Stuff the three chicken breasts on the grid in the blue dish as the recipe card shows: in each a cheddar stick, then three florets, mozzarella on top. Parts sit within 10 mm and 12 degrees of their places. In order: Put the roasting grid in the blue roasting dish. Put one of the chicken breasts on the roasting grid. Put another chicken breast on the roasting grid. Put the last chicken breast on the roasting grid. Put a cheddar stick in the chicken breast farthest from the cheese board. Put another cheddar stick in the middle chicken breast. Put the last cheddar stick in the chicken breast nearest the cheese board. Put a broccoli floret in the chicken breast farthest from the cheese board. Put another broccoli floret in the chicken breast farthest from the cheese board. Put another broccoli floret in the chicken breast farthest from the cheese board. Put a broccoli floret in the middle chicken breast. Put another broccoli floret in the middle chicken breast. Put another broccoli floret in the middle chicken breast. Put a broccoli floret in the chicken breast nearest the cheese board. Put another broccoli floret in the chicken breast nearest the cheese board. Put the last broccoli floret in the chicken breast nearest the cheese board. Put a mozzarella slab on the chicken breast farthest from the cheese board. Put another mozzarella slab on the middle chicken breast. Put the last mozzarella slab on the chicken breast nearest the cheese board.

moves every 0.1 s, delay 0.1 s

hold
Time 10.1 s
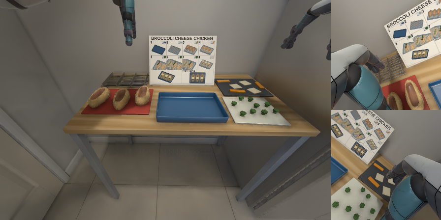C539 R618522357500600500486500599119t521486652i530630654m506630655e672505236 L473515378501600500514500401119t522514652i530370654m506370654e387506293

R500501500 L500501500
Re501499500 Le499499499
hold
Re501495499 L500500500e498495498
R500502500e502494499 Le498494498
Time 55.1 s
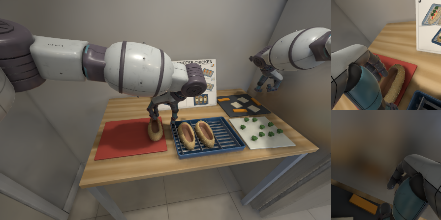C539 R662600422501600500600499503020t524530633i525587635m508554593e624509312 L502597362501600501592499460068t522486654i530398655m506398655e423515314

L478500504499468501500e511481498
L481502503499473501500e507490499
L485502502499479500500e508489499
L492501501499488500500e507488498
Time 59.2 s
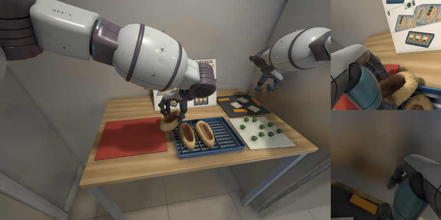C539 R662600422501600500600499503020t524530633i525587635m508554593e623509312 L516596363499600499568500427055t522480653i530406655m506404655e434498312

L533500496500535498500e494498498
L533499497500535498500e492501499
L533500496500535499500e492504500
L532500496500535499500e491505500
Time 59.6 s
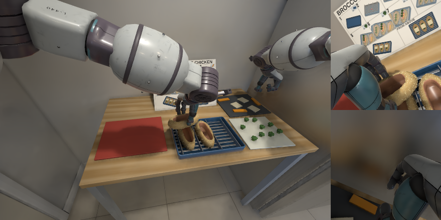C539 R662600422501600500600499503020t524530633i525587635m508554593e623509312 L530596361499600500523500403055t522480653i529406654m505404655e433497312

L532500496499535498500e492508501
L533500497499535498500e492510502
L533500497500535498500e496511503
L533501496500535498500e498510503
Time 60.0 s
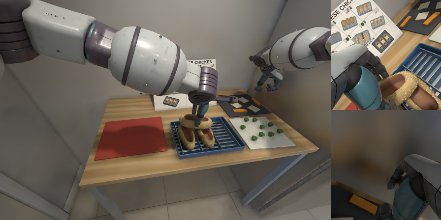C539 R662600422501600500600499503020t524530633i525587635m508554593e623509312 L542596360498600500479499402055t522480653i529406654m505404655e431500312

L533500497499535498500e501512504
L533500497499535498500e505513505
L531500497499533498500
L530499497499532499500
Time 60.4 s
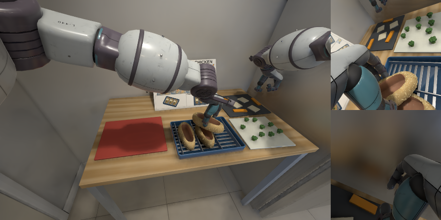C539 R662600422501600500600499503020t524530633i525587635m508554593e623509312 L558597357499600500429499430055t522480653i529406654m505404655e433504314

L530500497499531499500
Re500500500 L530500497499530498500e510548512
L526500498499527498500e511555512
L521500499499523499500
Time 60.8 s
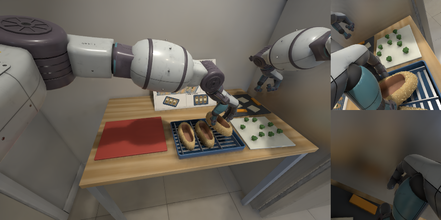C539 R662600422501600500600499503020t524530633i525587635m508554593e623509312 L570597356499600500405499467055t522480653i529406654m505404655e438516318

L514500499500515499500
L507498499500507499500
hold
hold
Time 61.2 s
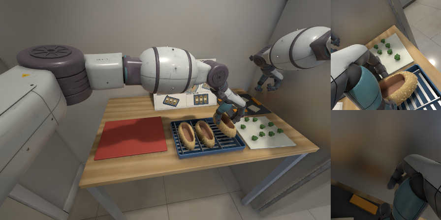C539 R662599422501600500600499503020t524530633i525587635m508554593e623508312 L575597355500600500401500486055t522480653i529406654m505404655e442528320

L500501500
L500506500
L500512499500501500500
L500517498
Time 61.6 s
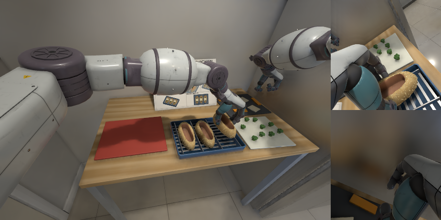C539 R662599422501600500600499503020t524530633i525587635m508554593e624508312 L575598356500600500401500485055t522480653i529406654m505404655e442529320

L500520498500502500500e503511501
L500520499e501508500
L500518500
L500514500
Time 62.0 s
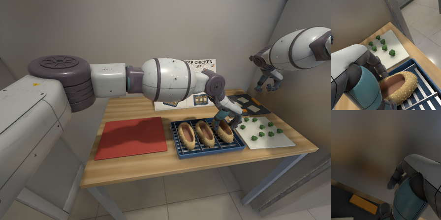C539 R662600422501600500600499503020t524530633i525587635m508554593e623509312 L575607355500600500401500488055t522480653i529406654m505404655e443534320

L500508500
L499504500
hold
Lt501475495i500515498m501510498
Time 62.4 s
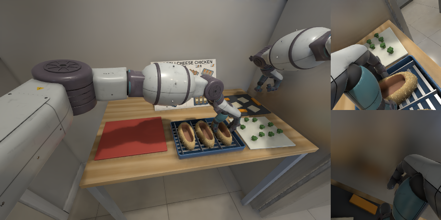C539 R662600422501600500600499503020t524530633i525587635m508554593e623509312 L575610355500600500401500488055t522480653i529406654m505404654e443537321

hold
L500500500500500500500
hold
L500500500
hold
L500499500500500500500
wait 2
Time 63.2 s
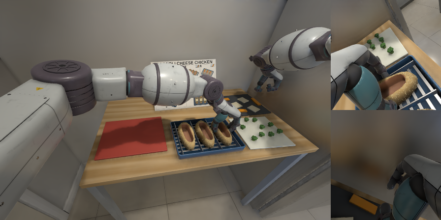C539 R662600422501600500600499503020t524530633i525587635m508554593e623509312 L575610355501600500401501488055t522480653i530406655m506404654e442537321

hold
R500501500 Lt501476495i500514497
R500506500 L500501500t500488498i500507499m500505499
R500512500 L500500500500500501500t500501500i499500500m500500501
R500519500 L500491500i500499500m500499500
R500522501 L499480500i500499500m500499500
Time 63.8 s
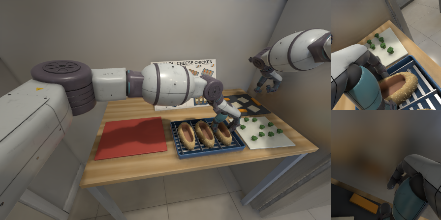C539 R662602422501600500600499503020t524530633i525587635m508554593e623510312 L575610355501600501401501488057t521481653i530405655m506403655e442537321

R500521500 L491469499500499501500t501500500i500499500m500499499e490481498
R499515500 L480466498500498501500t500504500i500495500m500496500e480475496
R499508500 L464472497500497500500t500505500i500494500m500494500e465477493
L452482496499495500500m500496500e454484490
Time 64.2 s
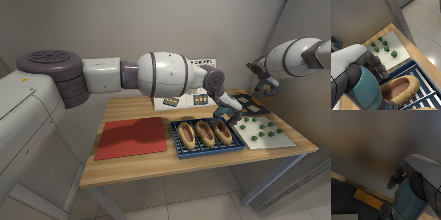C539 R662611422501600499600499503020t524530633i525587635m508554593e622514314 L571599355500600501401500486059t522482653i530404655m506401654e438529320

L446489495499495500500m500499500e449488487
R500499500 L446492495499495500500i500499500e450491485
L446493495499495500500e449492482
L446492495499495500500e451493480
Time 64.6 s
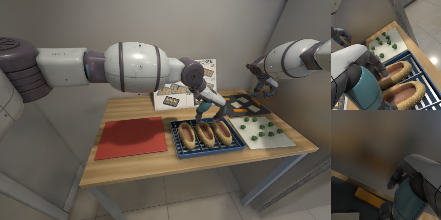C539 R662611423501600500600499503020t524530633i525587635m508554593e623515314 L550593353500600501402500479067t522486653i530399655m506398655e418523314

L446492495499495501500e452495478
L446492495499495501500e455494477
L446493495499495501500e455495475
L446493495499495501500e456498472
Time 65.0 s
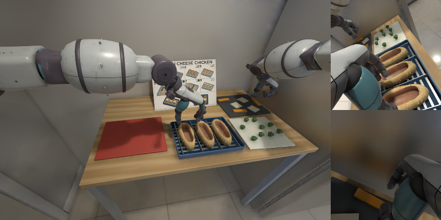C539 R662611423501600500600499503020t524530633i525587635m508554593e623515314 L527589351500600501404500472067t522486653i530399655m506398655e397521305

L447491496499495500500e458497470
L446493495499496500500e459498468
L446492495499496501500
L447492495499495501500
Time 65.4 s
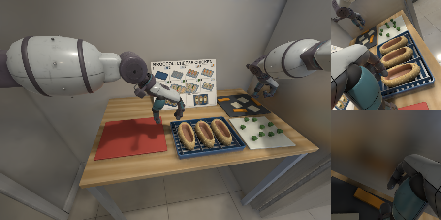C539 R662611422501600500600499503020t524530633i525587635m508554593e623515314 L504586349500600500406500466067t522486653i530399655m506398655e378520292

L452493496499495501500e469502469
L458494497499496501500e473500471
L468495497500497500500e482500478
L477497498500498500500e487502484
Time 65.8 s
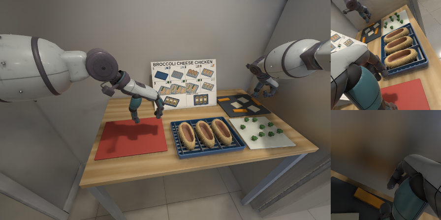C539 R662611423501600500600499503020t524530633i525587635m508554593e623515314 L484583347500600500409500459067t522486653i530399655m506398655e364520279

L488498499e494500492
hold
hold
L501500501
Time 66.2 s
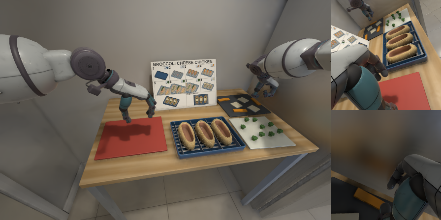C539 R662610423501600500600499503020t524530633i525587635m508554593e623515314 L478582346500600500409500458067t522486653i530399655m506398655e360521274

hold
hold
R499509500
R498519500501499500500
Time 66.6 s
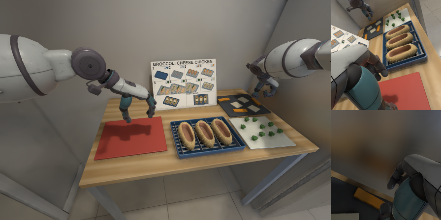C539 R662611422501600500600499503020t524530633i525587635m508554593e623515314 L478582346500600500409500458067t522486653i530399655m506398655e360520274

R498523500
R500518500500499500500
R500510500
hold
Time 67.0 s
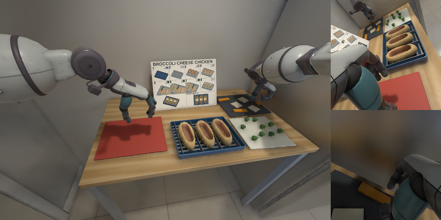C539 R661618422501600500600499504020t524530633i525587635m508554593e622518315 L478582346500600500409500458067t522486653i530399655m506398655e360520274

hold
hold
R500501500
R500503500
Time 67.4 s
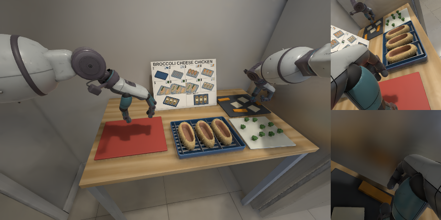C539 R661619422501600500600499505020t524530633i525587635m508554593e622519315 L478582347500600500409500458067t522486653i530399655m506398655e360520274

R500504500
R500504500
R500504500
R500505500
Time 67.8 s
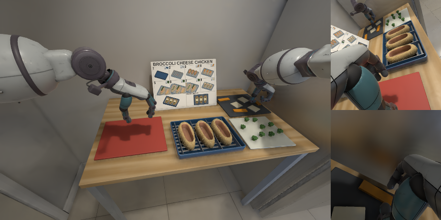C539 R661620422501600500600499505020t524530633i525587635m508554593e622519315 L478582346500600500409500458067t522486653i530399655m506398655e360520274

R500505500
R500505501
R500504501
R500505500
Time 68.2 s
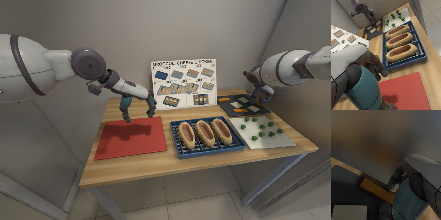C539 R661622422501600500600499505020t524530633i525587635m508554593e622521316 L478582346500600500409500458067t522486653i530399655m506398655e360520274

R500505499
R500505500
R500500500
hold
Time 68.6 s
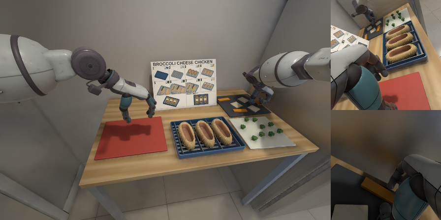C539 R661624423501600500600499505020t524530633i525587634m508554593e622522316 L478582347500600500409500458067t522486653i530399655m506398655e360520274

hold
hold
hold
R500500500
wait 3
Ri500499500
R500501500
hold
hold
Rt500503500i500497500
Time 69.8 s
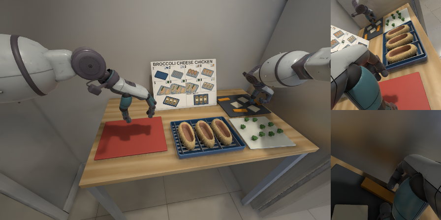C539 R661623423501600500600499505020t524530633i525586635m508554593e622521316 L478582347500600500409500458067t522486653i530399655m506398655e360520274

R500500500t500505500i500495500
hold
Rt500503500i500496500
Rt500502500i500496500
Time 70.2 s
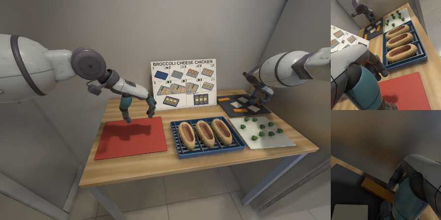C539 R661623423501600500600499505014t524534633i526582635m508554593e622521316 L478582346500600500409500458067t522486653i530399655m506398655e360520274

Ri500496500
Rt500502500i500496500
Rt500503500i500495500
Rt500499500i500500501
Rt500502499i500497499m500500498
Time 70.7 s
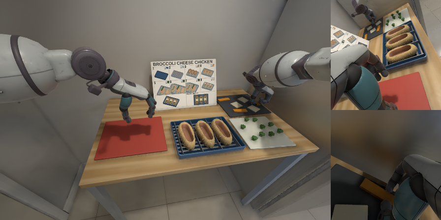C539 R661623423501600500600499505009t524536634i526577635m508554593e622521316 L478582346500600500409500458067t522486653i530399655m506398655e360520274

Rt501506497i501494497m500499496
Rt501510496i502491495
Rm500500496
Rt501511496i502490496m500500496
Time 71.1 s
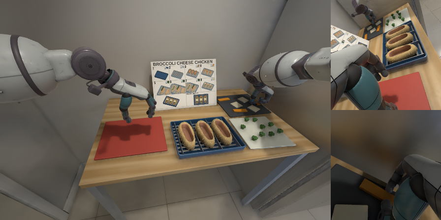C539 R661623422501600500600499505007t524537633i527576635m509554590e622521316 L478582346500600500409500458067t522486653i530399655m506398655e360520274

Rm500500496
R500499500m500500496
Rm500500496
hold
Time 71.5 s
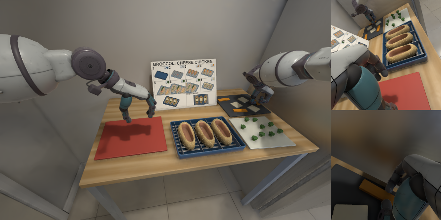C539 R661623423501600500600499505007t524537633i527576635m509554585e622521316 L478582346500600500409500458067t522486653i530399655m506398655e360520274

R500495500m500500496
R500486500
R499474500
R499464499500499500500m500501498
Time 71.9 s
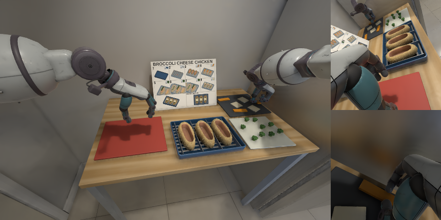C539 R661619422501600500600499505007t524537633i527576635m509554580e622520315 L478582346500600500409500458067t522486653i530399655m506398655e360520274

R493462496499493499500
R484468492497484499500
R472477486496476499500
R461485480495470499500
